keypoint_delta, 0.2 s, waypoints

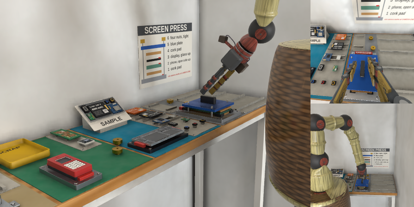R 187 269 1245, -54 74 39, 59 0 81, 38. Base. Camera 366, -1 25 97, 100 2 0

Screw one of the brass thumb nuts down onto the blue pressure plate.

R499485531504510446480510470 B500500500
